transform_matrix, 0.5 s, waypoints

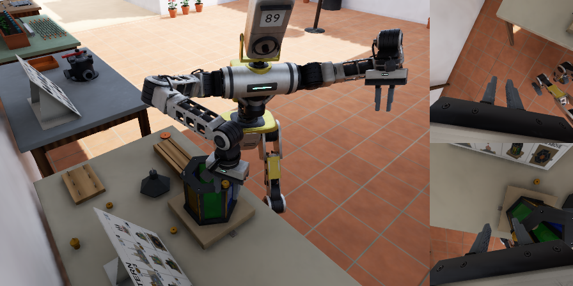R 505 -204 246, -1 0 -100, -57 -82 1, 46. L 347 340 388, 39 0 -92, -65 -71 -27, 20. Base. Camera 1064 -307 873, -78 10 -62, 14 99 -1
right matrix: 0.823 -0.568 -0.012 0.505 -0.568 -0.823 0.001 -0.204 -0.011 0.006 -1.000 0.246; gripper: 0.046
left matrix: 0.650 -0.653 0.389 0.347 -0.708 -0.706 -0.002 0.340 0.276 -0.274 -0.921 0.388; gripper: 0.020
base: 0.000 0.000 0.000

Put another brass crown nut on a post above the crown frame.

right matrix: 0.991 -0.137 0.001 0.549 -0.137 -0.991 0.000 -0.208 0.001 0.000 -1.000 0.212
left matrix: 0.648 -0.658 0.385 0.346 -0.712 -0.702 -0.002 0.340 0.271 -0.273 -0.923 0.388
